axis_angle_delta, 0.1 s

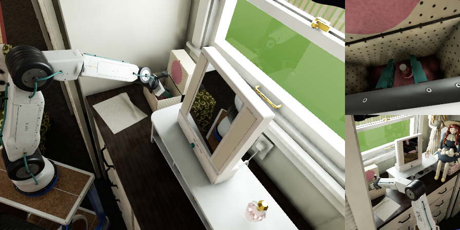R 774 -487 1088, 45 -54 -71, -77 -63 -1, 30. Camera -75 -657 1895, 66 10 -75, 27 -96 11

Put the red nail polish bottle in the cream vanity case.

position: -1.0 1.1 2.1; rotation: -0.99 -0.10 0.10 0.3
